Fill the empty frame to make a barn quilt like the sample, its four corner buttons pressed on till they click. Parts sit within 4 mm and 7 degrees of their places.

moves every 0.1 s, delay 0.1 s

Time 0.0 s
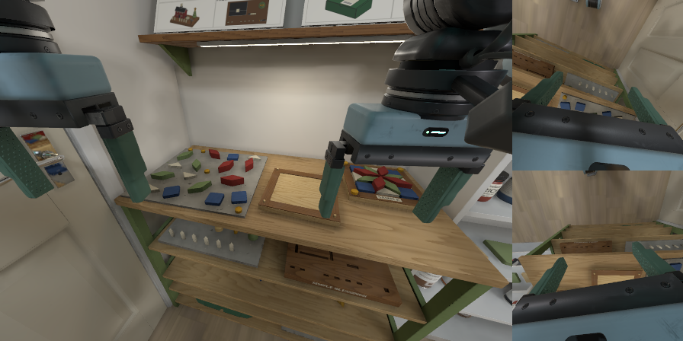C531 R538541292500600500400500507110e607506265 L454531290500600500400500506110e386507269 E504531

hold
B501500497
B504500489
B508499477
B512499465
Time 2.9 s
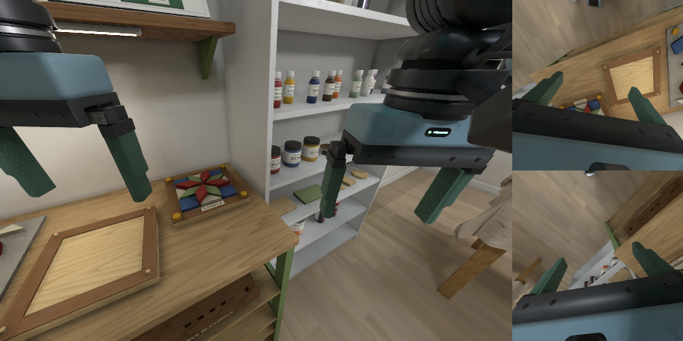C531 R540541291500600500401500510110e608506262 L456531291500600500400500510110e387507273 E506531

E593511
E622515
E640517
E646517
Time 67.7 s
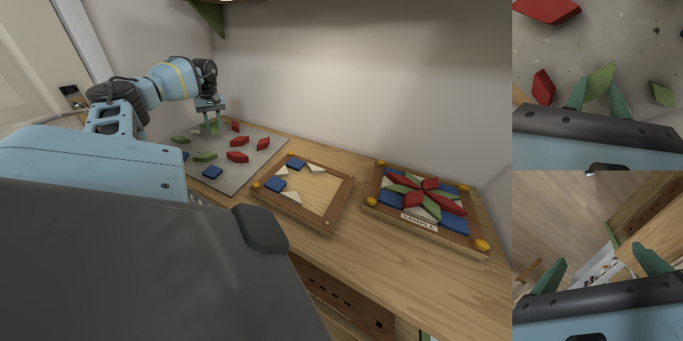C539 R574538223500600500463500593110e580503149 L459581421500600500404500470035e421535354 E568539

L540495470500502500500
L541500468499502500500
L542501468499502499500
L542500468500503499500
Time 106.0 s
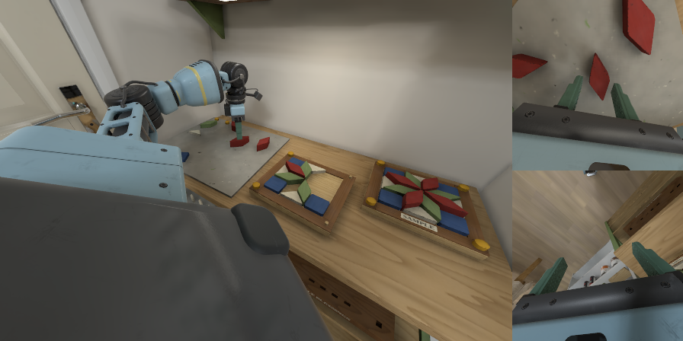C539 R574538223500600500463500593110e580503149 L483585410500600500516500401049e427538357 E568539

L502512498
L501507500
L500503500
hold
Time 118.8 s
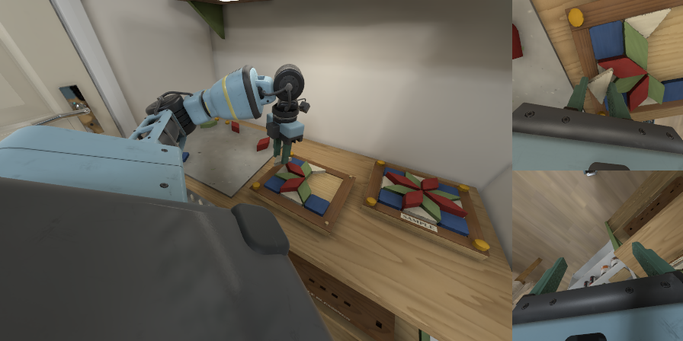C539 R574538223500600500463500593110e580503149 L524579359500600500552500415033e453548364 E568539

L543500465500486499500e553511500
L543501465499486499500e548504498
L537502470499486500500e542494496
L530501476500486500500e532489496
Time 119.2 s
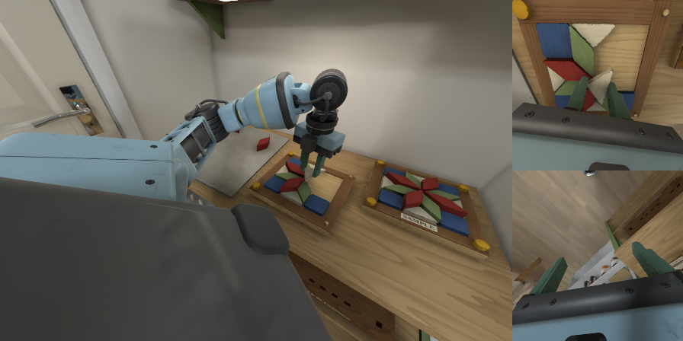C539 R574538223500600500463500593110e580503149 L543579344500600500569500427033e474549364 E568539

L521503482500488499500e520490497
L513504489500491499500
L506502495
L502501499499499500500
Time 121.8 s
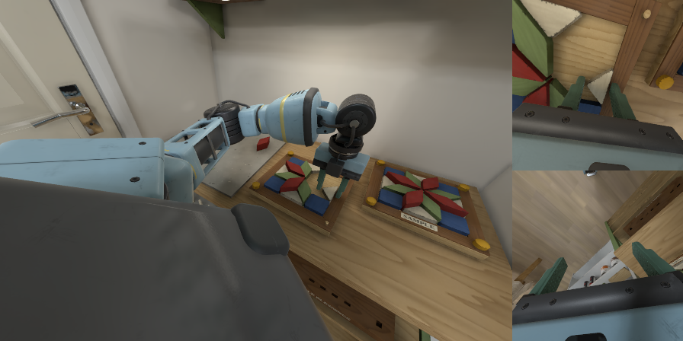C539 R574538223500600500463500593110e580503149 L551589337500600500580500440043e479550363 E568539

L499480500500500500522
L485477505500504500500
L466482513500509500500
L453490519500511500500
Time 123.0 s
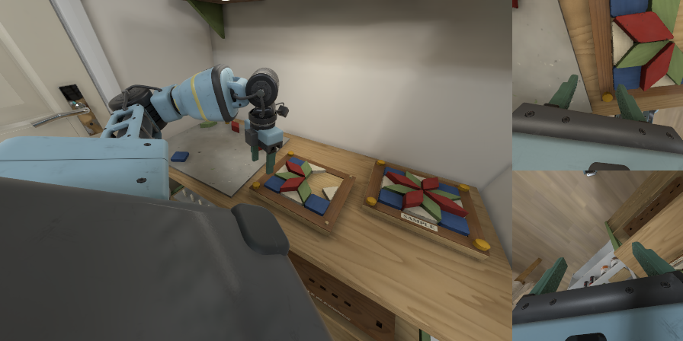C539 R574538223500600500463500593110e580503149 L502580356500600500552500415065e429540358 E568539

L449500520500511500500
L448500521500511501500
L448500521500512501500
L448500521500512500500
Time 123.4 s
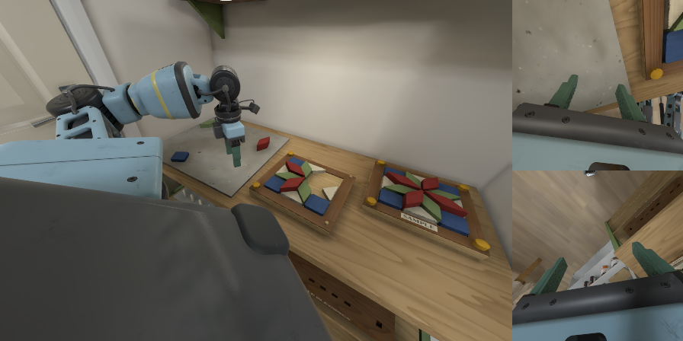C539 R574538223500600500463500593110e580503149 L477580366500600500536500407065e404536341 E568539

L448500521500511500500e470501468
L447500521501511500500e476505471
L448500521501511501500
L448500521500511501500
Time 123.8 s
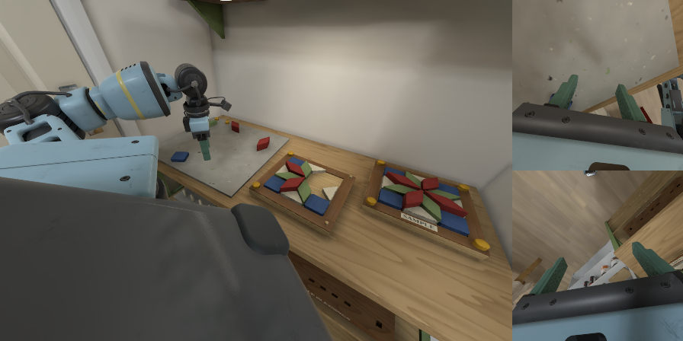C539 R574538223500600500463500593110e580503149 L454580375500600500520500402065e393537328 E568539

L448501521500512501500
L454503518501512500500e491504485
L463505515501511500500e494506490
L474507511500510500500
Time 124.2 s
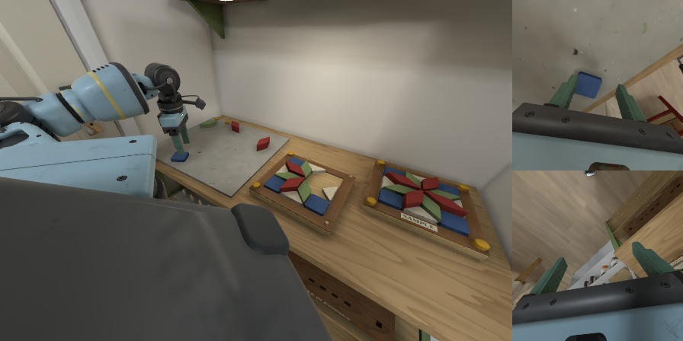C539 R574538223500600500463500593110e580503149 L434581383501600500503500400065e388538321 E568539

L484508507500508501500
L493506503501505501500
hold
L500500500500500500500
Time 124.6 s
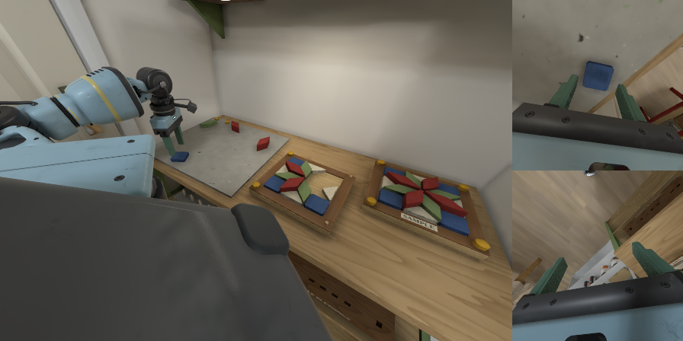C539 R574538223500600500463500593110e580503149 L430584385500600500495500400065e388538320 E568539

hold
L500501500
L500508500
L501516500
L501518500
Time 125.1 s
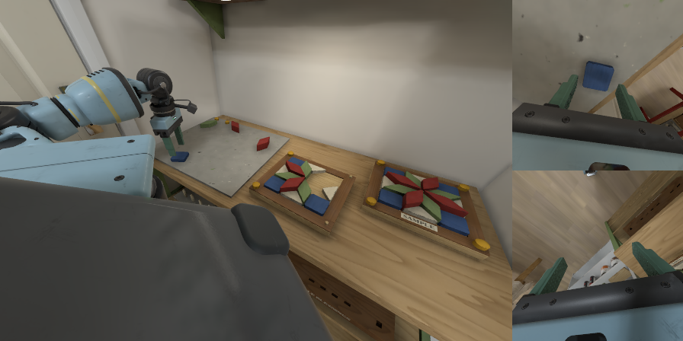C539 R574538223500600500463500593110e580503149 L430586385500600500495500400065e388539320 E568539

L500515500
L500510500
L500505500e500504500
L500502500e500504500
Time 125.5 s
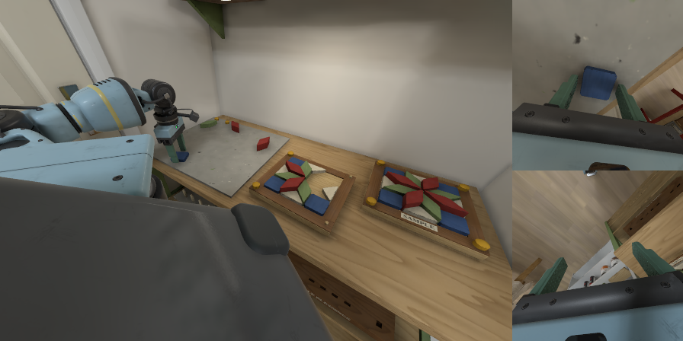C539 R574538223500600500463500593110e580503149 L430592385500600500495500400065e388540320 E568539

hold
hold
L500500500500500500460
L500500500500500500460
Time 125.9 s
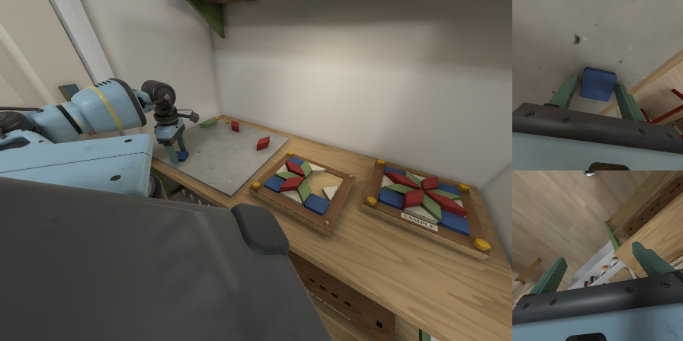C539 R574537223500600500463500593110e580503149 L430592385500600500495500400065e387540320 E568539

L500500500500500500460
L500500500500500500490
L500500500500500500490
L500500500500500500490
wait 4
L500488500
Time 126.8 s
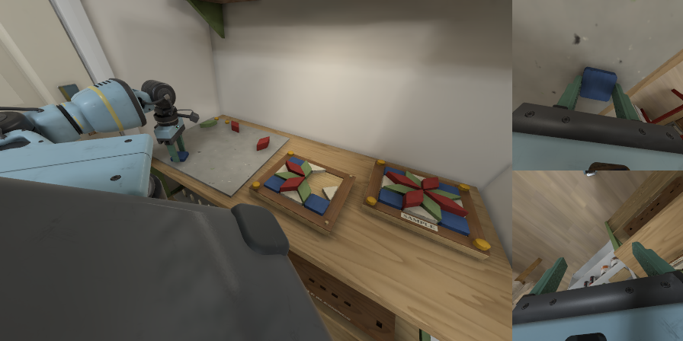C539 R574537223500600500463500593110e580503149 L430592385500600500495500400051e387540320 E568539

L502476499
L514471496500496500500e504494507
L529472492500492500500
L542482489500490500500
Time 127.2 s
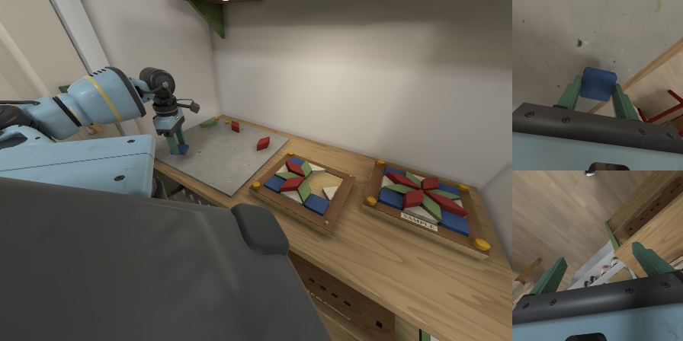C539 R574538223500600500463500593110e580503149 L436581383500600500501500400051e389538322 E568539

L549494487499490500500
L551499486499490500500e516499524
L551500486500490499500e519502526
L552500486500489499500e521501527
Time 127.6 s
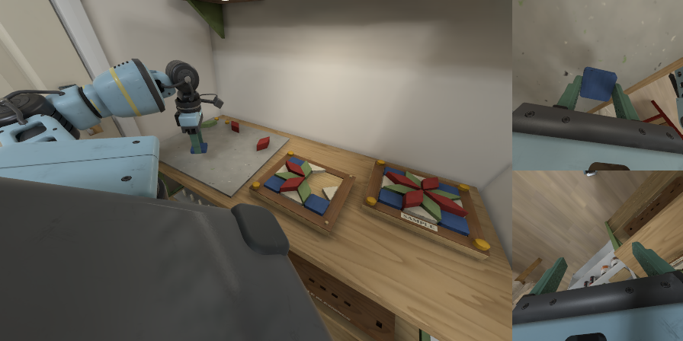C539 R574538223500600500463500593110e580503149 L455579378499600500514500401051e394536329 E568539

L552500486500489499500e524500528
L551501486500490500500e529501530
L551500486500490500500e533504531
L551500486499490500500
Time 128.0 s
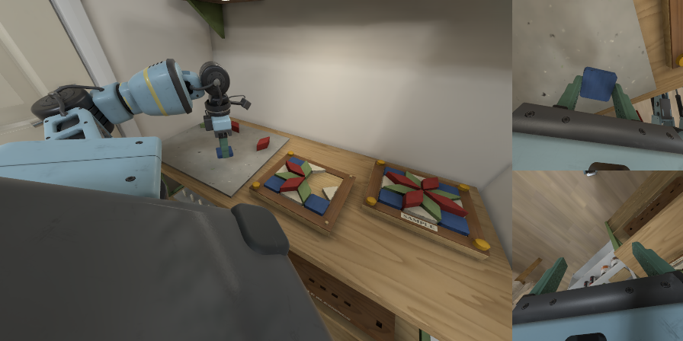C539 R574538223500600500463500593110e580503149 L480579371499600500531501405051e408537345 E568539

L551500487499489499500
L552500487500489499500
L552499486500490499500
L551500486500490500500
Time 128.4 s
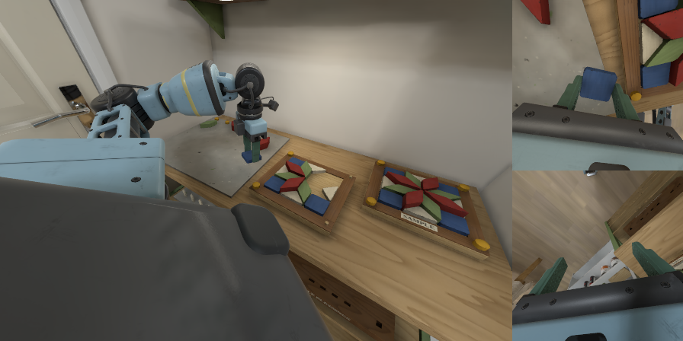C539 R574538223500600500463500593110e580503149 L502579365500600500546500411051e427540357 E568539

L551500487500490500500
L551500487500490500500
L551500487500489500500
L552500486500489499500
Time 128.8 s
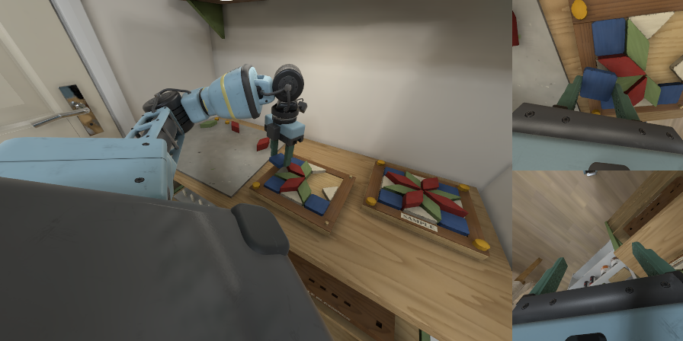C539 R574538223500600500463500593110e580503149 L524579360499600500559500419051e450545364 E568539

L552500486500490499500e554505503
L551500486500490500500e554503499
L550500487500490500500e551502496
L544504489500490499500
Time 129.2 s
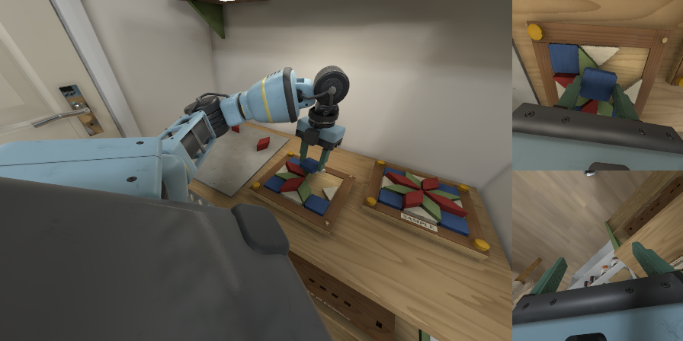C539 R574538223500600500463500593110e580503149 L547579353499600500571500429051e473546364 E568539

L535506491500490499500
L523507494500492499500
L514507496500494500500
L506505498500496500500
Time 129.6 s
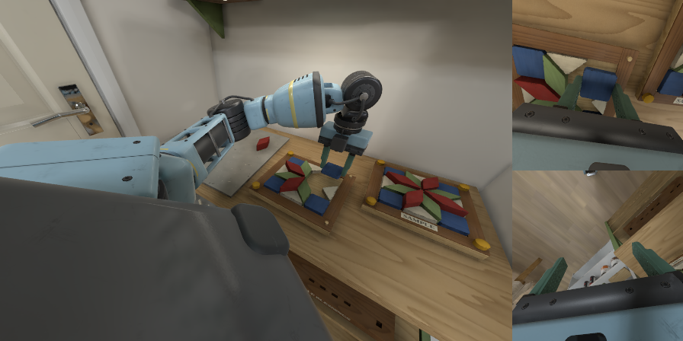C539 R574538223500600500463500593110e580503149 L558582350500600500579500438051e484548362 E568539

hold
hold
hold
L500508501
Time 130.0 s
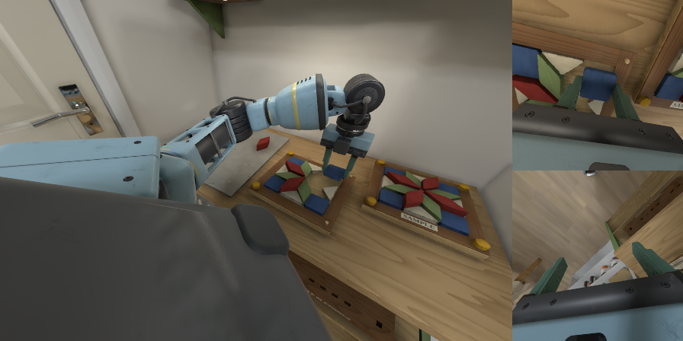C539 R574538223500600500463500593110e580503149 L558582350500600500580500440051e484548362 E568539

L500516502500501500500
L500516501
L500510500
L501505500
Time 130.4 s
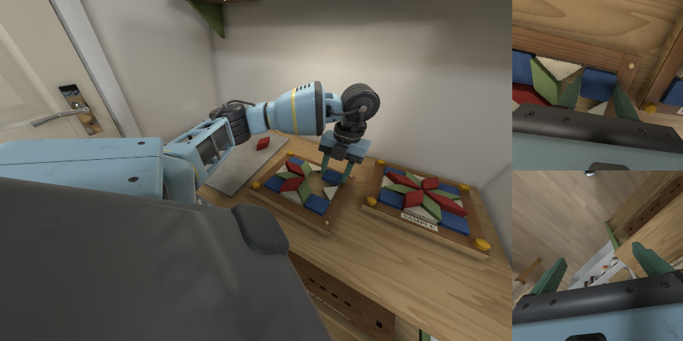C539 R574538223500600500463500593110e580503149 L558588351500600500579500439051e483550362 E568539

L502504501
hold
L501501500
hold
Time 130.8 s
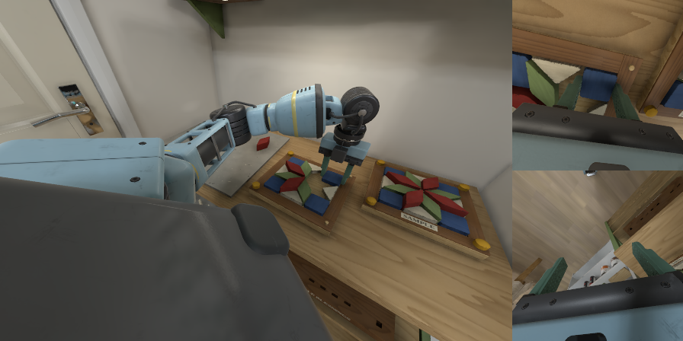C539 R574538223500600500463500593110e580503149 L559589351500600500579500439051e484550362 E568539

hold
L500500500500500500510
hold
hold
hold
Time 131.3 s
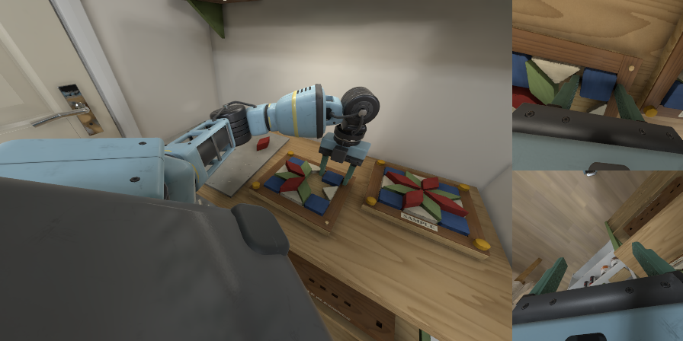C539 R574538223500600500463500593110e580503149 L559589351500600500579500439061e484550362 E568539

L500494500
L500483500
L500476500
L500476500e502487500
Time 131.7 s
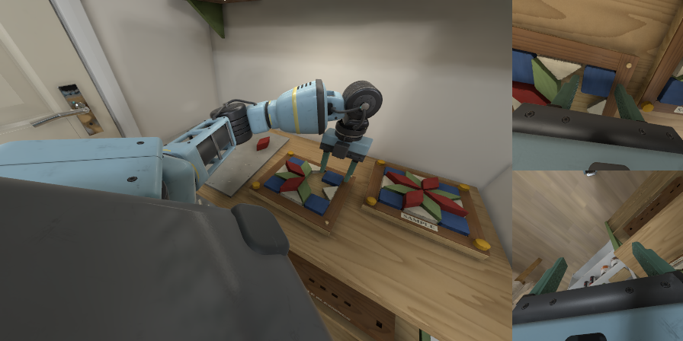C539 R574538223500600500463500593110e580503149 L559583351500600500579500439061e485548362 E568539

L500483500e501488500
hold
L500499500
hold
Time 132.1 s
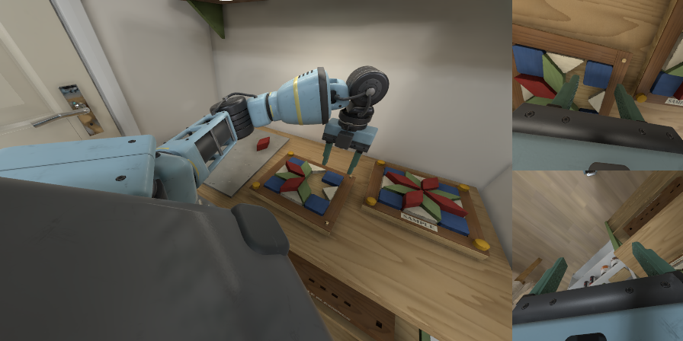C539 R574538223500600500463500593110e580503149 L559579351500600500579500439061e485545362 E568539

hold
B500501499
B498505496
B496511491
B494518487
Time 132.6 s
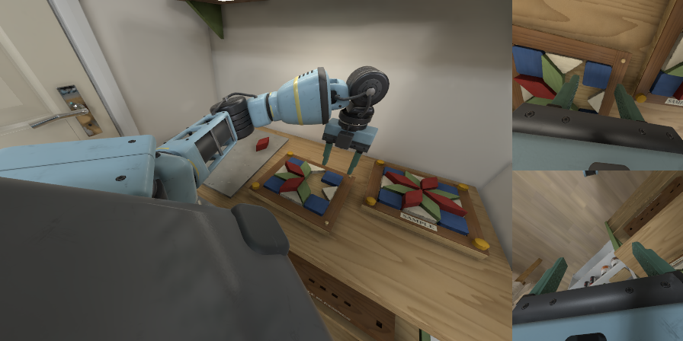C539 R574538223500600500463499593110e579503149 L559579351500600500579500439061e485545362 E568539

B492523483
B490527479
B489531476
B489534474
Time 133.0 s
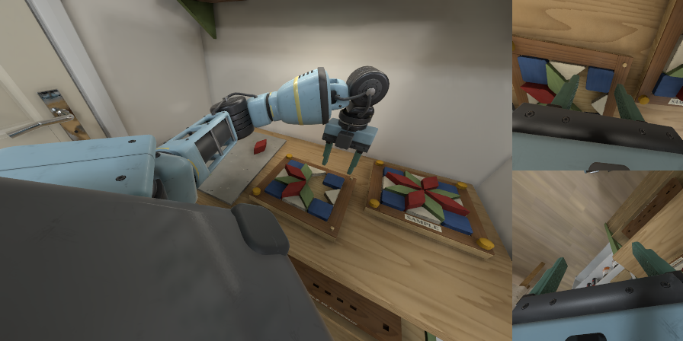C539 R574538223500600500463499593110e580503149 L559579351500600500579500439061e485545362 E568539

B489536473
B488536472
B488536473
B488534474
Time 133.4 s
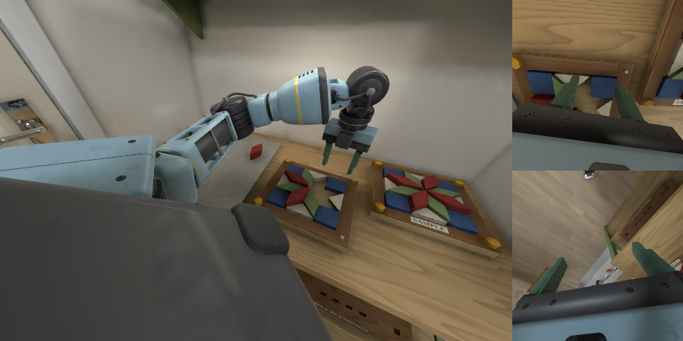C539 R574538223500600500463500593110e580503149 L559579351500600500579500439061e485545362 E568539

B489532475
B490529477
B492525481
B494520485
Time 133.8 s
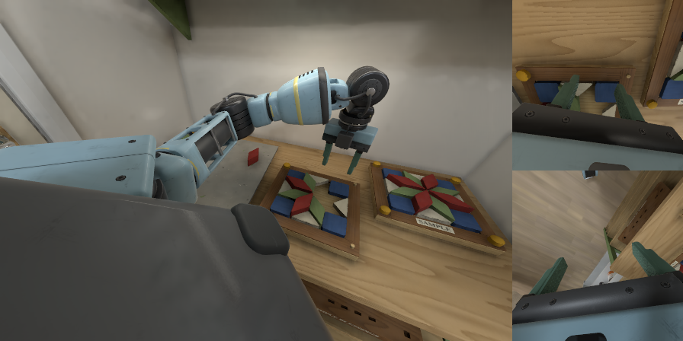C539 R574538223500600500463500593110e580503149 L559579351500600500579500439061e485545361 E568539

B495514489
B497508493
hold
hold
